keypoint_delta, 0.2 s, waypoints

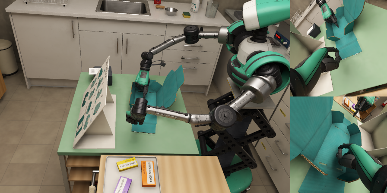R 72 864 1196, 4 99 11, -21 11 -97, 0, tips 33 78 95, 29 110 121, 5 40 64, -9 37 59, -22 37 55. L 35 813 824, 0 100 -9, 15 -9 -99, 0, tips 33 -78 95, 29 -110 121, 5 -40 64, -10 -38 58, -22 -38 55. Base. Camera 1683, 5 60 80, 100 -9 0

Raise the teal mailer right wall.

R500506498502498509500500501t500500501i500501500m500500500r500500500l500500500 L494501455496503532495498532t500499500i500499499m500500500r500500500l500500500 B500500500
